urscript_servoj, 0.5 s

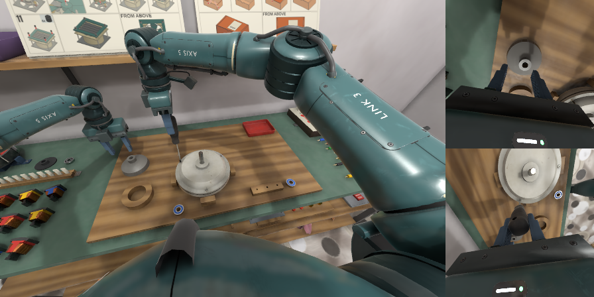R joints 106 -3 -99 58 -72 91 -32, 513 59 243, 0 0 -100, -100 -4 0, 33. L joints 87 37 -91 65 -91 86 -146, 584 273 120, 1 0 -100, 9 -100 0, 50. Torso joints 386. Base. Camera 109 -18 518, 70 -16 -70, -22 -98 0
servoj([1.8461, -0.0581, -1.7227, 1.0097, -1.2505, 1.5802, -0.5662]) # right
rq_move(178) # right
servoj([1.5184, 0.6436, -1.5926, 1.1409, -1.5876, 1.4950, -2.5539]) # left
rq_move(139) # left
set_torso([0.386])
set_base([0.000, 0.000, 0.0000])

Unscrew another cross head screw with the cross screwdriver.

servoj([1.7956, -0.0655, -1.6427, 0.9826, -1.3329, 1.6284, -1.7220]) # right
rq_move(200) # right
servoj([1.5185, 0.6428, -1.5926, 1.1395, -1.5875, 1.4953, -2.5545]) # left
